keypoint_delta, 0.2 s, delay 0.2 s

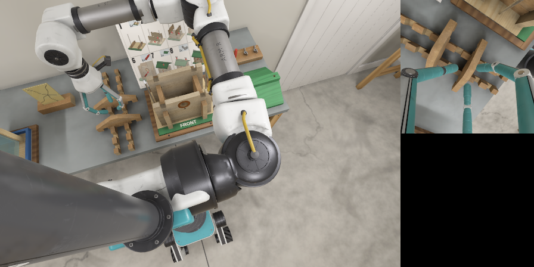R -345 661 369, 1 100 0, 29 0 -96, 39, tips 0 -26 200, 22 13 199, -22 13 199. Base. Camera 792, -3 93 36, 100 3 0

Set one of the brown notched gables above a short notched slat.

R491523479496499504498499496t500500500i500500500m500500500 B500500500
